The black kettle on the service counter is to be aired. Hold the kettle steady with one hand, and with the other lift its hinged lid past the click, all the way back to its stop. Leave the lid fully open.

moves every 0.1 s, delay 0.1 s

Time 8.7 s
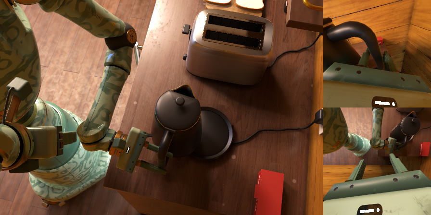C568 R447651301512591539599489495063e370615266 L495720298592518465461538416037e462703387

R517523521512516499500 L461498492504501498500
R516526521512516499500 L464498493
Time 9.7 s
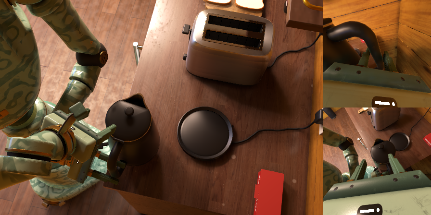C568 R462677317538573557584499445063e371644264 L466720292592518465461538416037e442712380

R504522507 L487498498
R502513504 L492498500505501497500
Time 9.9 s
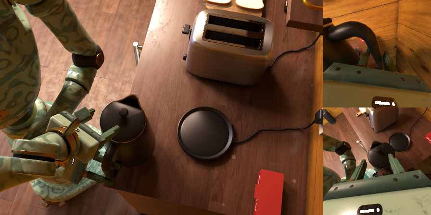C568 R463683319541571558581500442063e372649265 L463720292592518465461538416037e439712379

L497497500506501497500
L499497500506500497500
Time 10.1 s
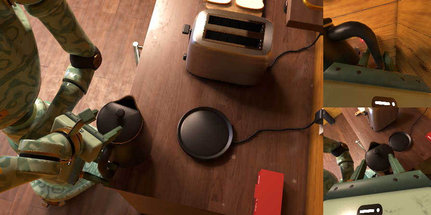C568 R464686320541571558581500442063e372650266 L461720292592517465460539417037e438713379

hold
L499498501505500498500
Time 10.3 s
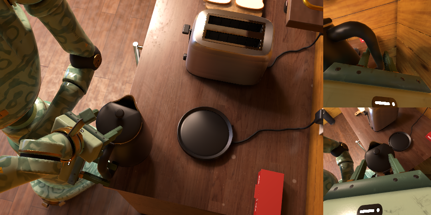C568 R464686320541571558581500442063e372650266 L461720291592517465461540417037e438713379

hold
L499498501505500497500
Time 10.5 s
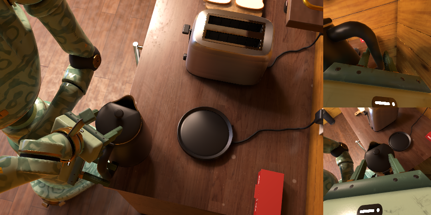C568 R464686320541571558581500442063e372650266 L461720291592518465461540417037e438713379

L499497501
L499497501505500498500
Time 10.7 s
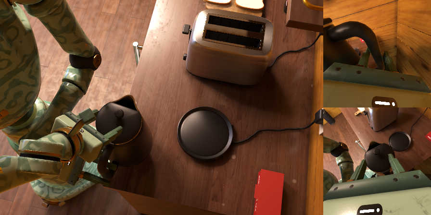C568 R464685320541571557581500442063e372650266 L461720291592517465461541417037e438713379

hold
hold
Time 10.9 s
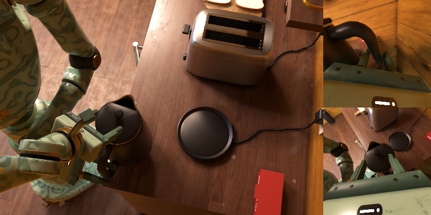C568 R464685320541571557581500442063e372650266 L461720292592518465461541418037e438713379

hold
hold
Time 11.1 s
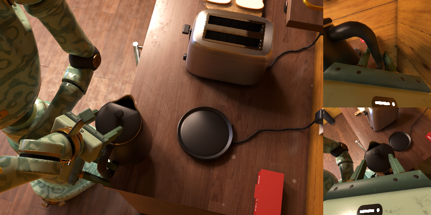C568 R464685320541571557581500442063e372650266 L461720292592518465461541418037e438713379

R498499501 L499498500
L499498501
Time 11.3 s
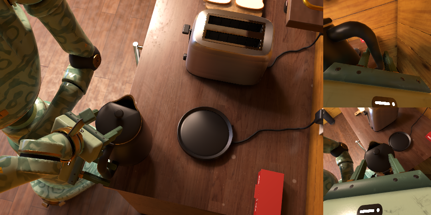C568 R464685320541571557581500442063e372650266 L461720292592518465461541418037e438713379

R498499501 L498498501
hold
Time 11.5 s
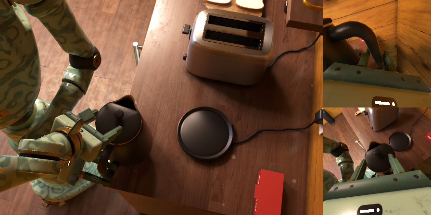C568 R464685320541571557581500442063e372650265 L461720292592518465461541418037e438713379

hold
hold
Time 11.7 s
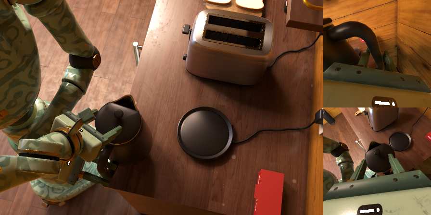C568 R463685320541571557581500442063e372650265 L461720292592518465461541418037e438713379

R504505509501501498500
R508511517501502497500
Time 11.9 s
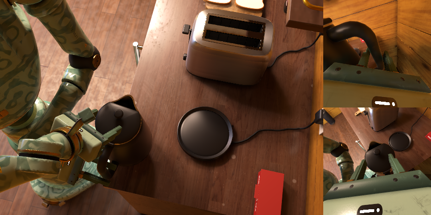C568 R464685320541571557581500442063e372651266 L461720292592518465461541418037e438713379

R510514519501501498500
R509514515
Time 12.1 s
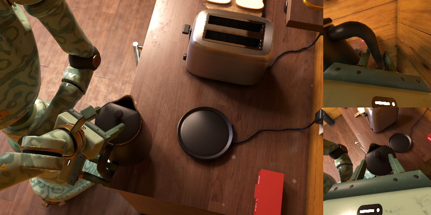C568 R465688323543569558581499441063e373652267 L461720291592518465461541418037e438713379

R508513513
R506510510
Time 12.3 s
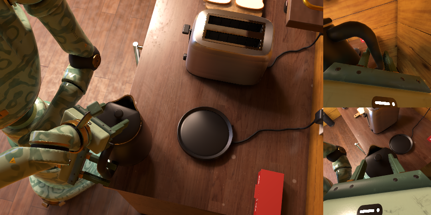C568 R468691327543569558581499441063e375654270 L461720292592518465461541418037e438713379

R502506506
hold
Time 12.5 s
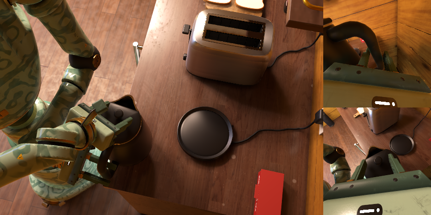C568 R469694329543569558581499441063e377656273 L461720292592518465461541418037e438713379

hold
R499499500500500500460
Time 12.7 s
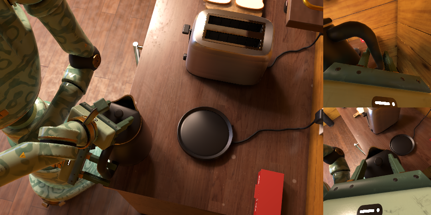C568 R469694329544569558581499441063e377656272 L461720292592518465461541418037e438713379

R499499500500500500460
R499499501500500500460
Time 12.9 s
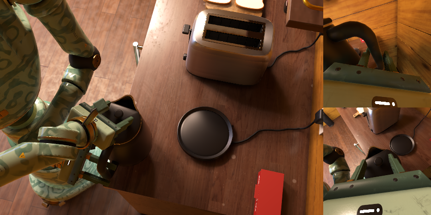C568 R469694329544569558581499441063e377656272 L461720292592518465461541418037e438713379

R499499501500500500467
R499499501
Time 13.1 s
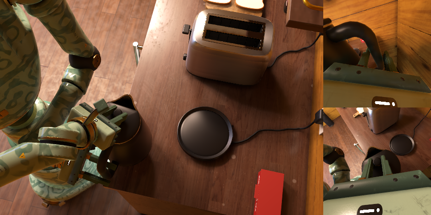C568 R469694329543569558581499441023e377656272 L461720292592517465461541418037e438713379

hold
hold
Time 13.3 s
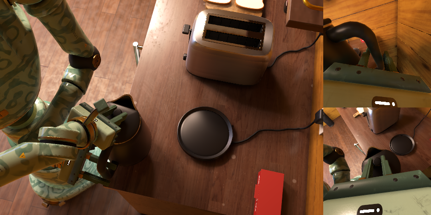C568 R469694329543569558581499441022e377656273 L461720292592518465461541418037e438713379

hold
R498493499503500500500
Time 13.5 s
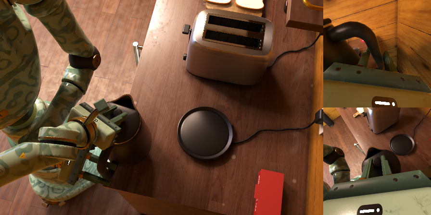C568 R469694329543569558581499441022e377656272 L461720292592518465461541418037e438713379

R497487496507500500500
R495483493511499500500
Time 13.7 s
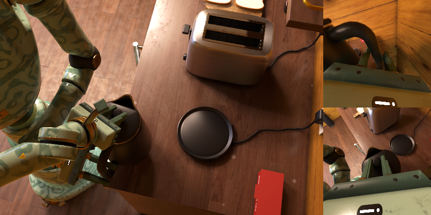C568 R469693329543568559581500441022e376656272 L461720292592517465461542418037e438713379

R494481490512498501500
R493481487513498501500
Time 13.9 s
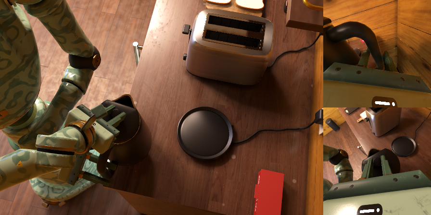C568 R468689327542562566581506442023e374658271 L461720292592517465461542418037e438713379

R493483485513497500500 L500498501
R492487484512497499500
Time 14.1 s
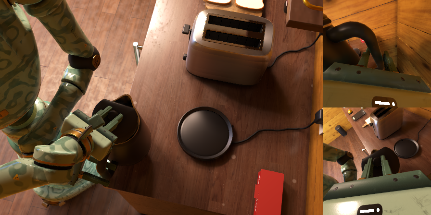C568 R467685324541555573582513445023e373659270 L461720292592517465461542418037e438713379

R491489482512496499500
R491492482511496499500
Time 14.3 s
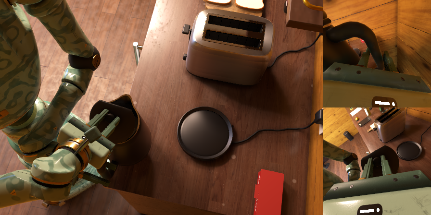C568 R466683321539550577584516447023e372660269 L461721292592517465461542418037e438713379

R491494481511495499500
R491497482510495499500
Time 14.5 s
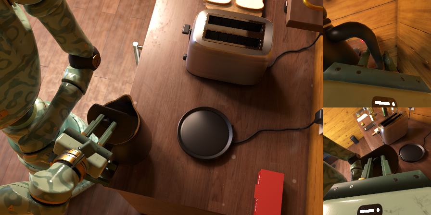C568 R464680317536540584586520453023e371662269 L461721292592518465461542418037e438713379

R492500484508496499500
R493501487507497499500
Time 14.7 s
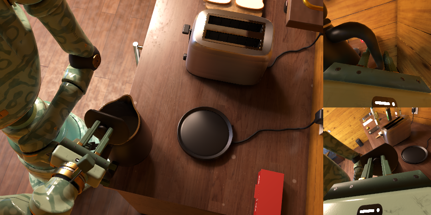C568 R462680313534533588588522458023e371663269 L461721292592518465461541418037e438713379

R495502490508498498500
R496502493507499498500
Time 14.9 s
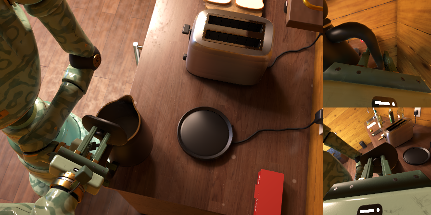C568 R461680310532527591589523461022e371663270 L461721292592518465461541418037e438713379

R497502496506500498500
R498503497
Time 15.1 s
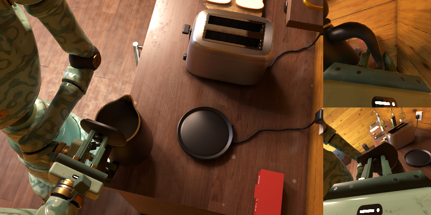C568 R461680309532521592590524464022e371665271 L461721292592518465461542418037e438713379

R498503499501500500500
hold
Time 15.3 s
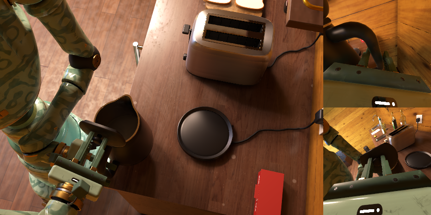C568 R460680308532518593590524464022e371665271 L461721292592518465461542418036e438713379

R499503500
hold
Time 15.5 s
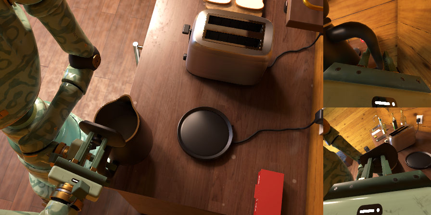C568 R460680308532518593590524464022e371665271 L461721292592518465461542418036e438713379

R499503500499500501539
hold
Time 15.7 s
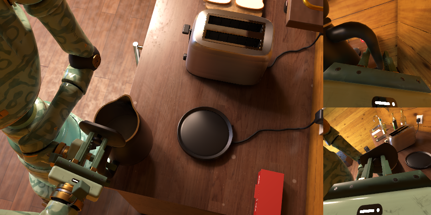C568 R460680308532518593590524464022e371665271 L461721292592518465461542418036e438713379

hold
hold
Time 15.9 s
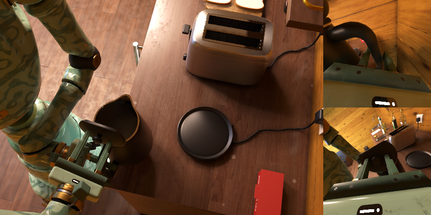C568 R460680308532518593590524464061e371665271 L461720292592518465461541418036e438713379

R499499500
R497497494
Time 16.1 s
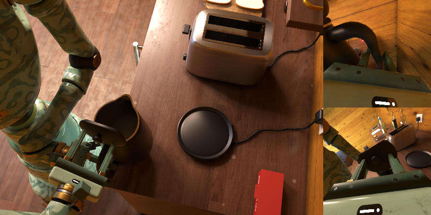C568 R460681308532519593590524464061e371665271 L461720292592518465461541418036e438713379

R494496487
R492496482
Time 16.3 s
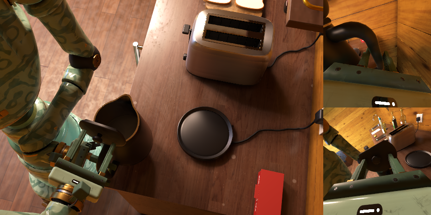C568 R460680306532519593590524464061e371664270 L461721292592518465461541418036e438713379

R492496480500500500540 L500497501
R492495481500500500540 L506497502
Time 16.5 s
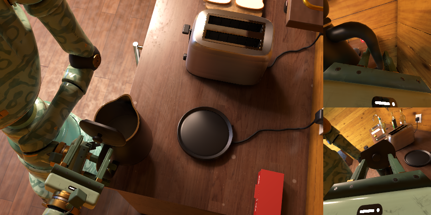C568 R458679302532519593590524464061e370663269 L461721292592518465461541418036e438713379

R493495484500500500537 L512497503e514497502
R496497491 L519497504e519495503
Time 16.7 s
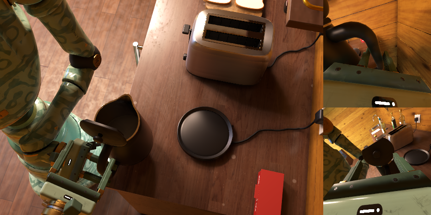C568 R457679299532519593590524464102e370662268 L462721292592518465461541418036e439712379

L524497505e520494506
L531497506e522493508
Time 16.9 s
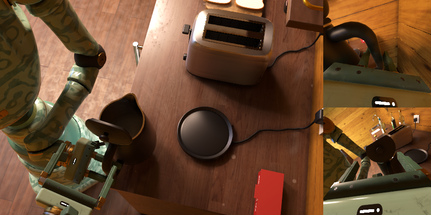C568 R456678296532519593590524464110e370661267 L467721293592518465461541418036e445711380

L535496507
L539496508504499498500
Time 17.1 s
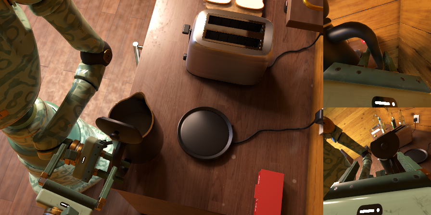C568 R456678296532519593590524464110e370661267 L474721294592518465460541418036e451709382

L542496509
L543496510504499499500
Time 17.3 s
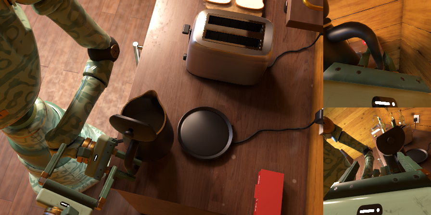C568 R456678297532519593590524464110e370661267 L480720295592518465461541418036e454708383

L543495510
L541495509504499499500e526484509
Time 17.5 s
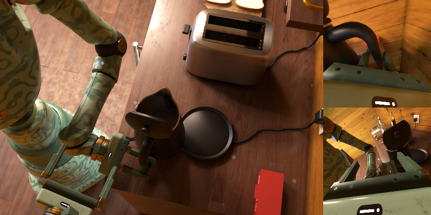C568 R457678297532519593590524464110e370661267 L492720296592519465460540417036e462703387

L538496509e523484507
L535495508504499498500e519486506
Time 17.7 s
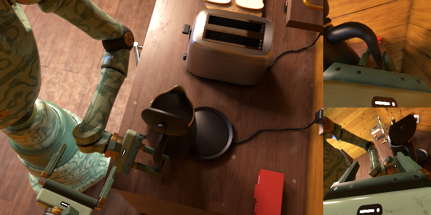C568 R457678297532519593590524464110e370661267 L500720298592520465460539417036e467700388

L532495508e515488506
L530496507504499498500e513489505
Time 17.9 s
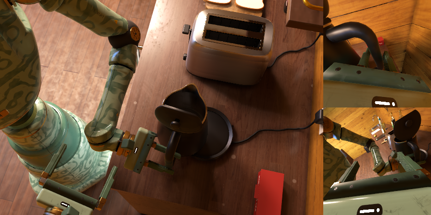C568 R457678297532519593590524464110e370661267 L508720299592520465460539417036e471697390

L527496507e511490504
L524497506505499498500e509491503
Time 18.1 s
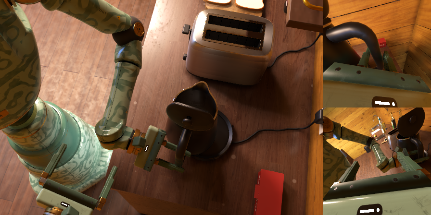C568 R457678297532519593590524464110e370661267 L514720300592520465460538417036e473695391

L521498506505499498500e508493502
L517501505e506495501
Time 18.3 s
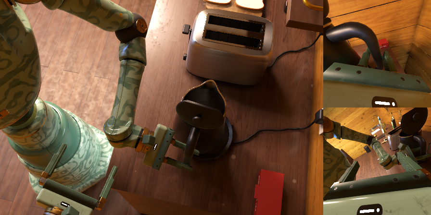C568 R457678297532519593590524464110e370661268 L519720301592520466460538417036e475693392

L513504504e503497500
L509505504e501499499
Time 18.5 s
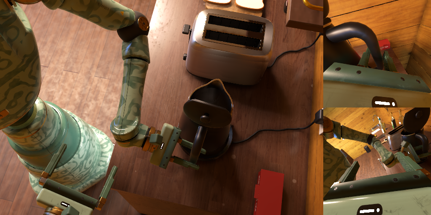C568 R457678297532519593590524464110e370662267 L522721302592520466460538417036e475693392

L505505503e500500499
Le500500499
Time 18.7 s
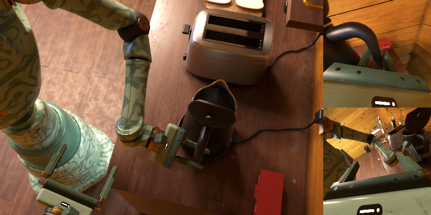C568 R457678297532519593590524464110e370661267 L524723302592520466461538416036e475693392

hold
hold
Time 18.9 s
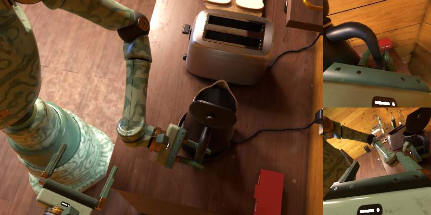C568 R457678297532519593590524464110e370661267 L525724302592520466461538417036e475693392

hold
R498499501
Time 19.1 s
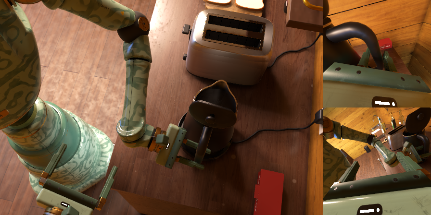C568 R457678297532519593590524464110e370661267 L525724302592520466461539417036e475693392

hold
hold
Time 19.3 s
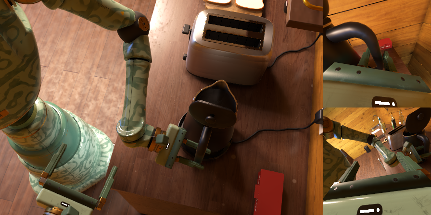C568 R457678297532519593590524464110e369661267 L525724302592520466461539417036e475693391

L498498500503500499500
L497501499503500501500
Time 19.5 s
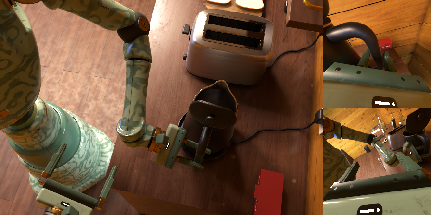C568 R457678297532519593590524464110e369661267 L525724302592520466461539417036e475693391

L497504499
L498506500504500500500
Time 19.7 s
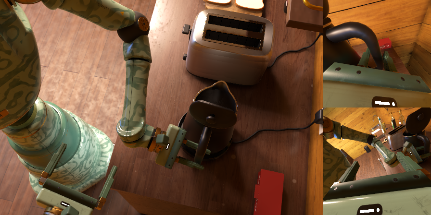C568 R457678297532519593590524464110e369662267 L524725302591522466460536416036e475693391

L498505500
L498505501
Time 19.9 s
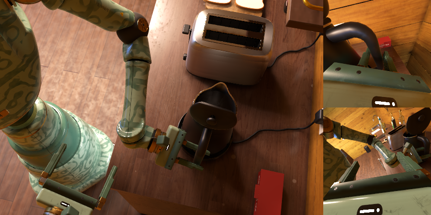C568 R456678297532519593590524464110e369662267 L524727301591523466459536416036e474694391

L498503501
L498502501504500498504
